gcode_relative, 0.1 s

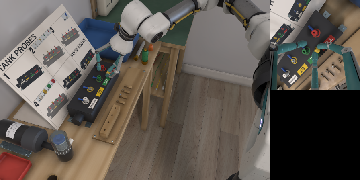R 615 -192 83, 40 11 -91, -87 -27 -41, 26, tips 0 -31 200, 11 7 200, -12 6 200. Base. Camera 204 397 741, 29 -61 -73, -90 -44 1

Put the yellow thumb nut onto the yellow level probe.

G91 G1 X-0.4 Y-0.2 Z0.1 A1.6 B-4.6 C-0.1 S10.4
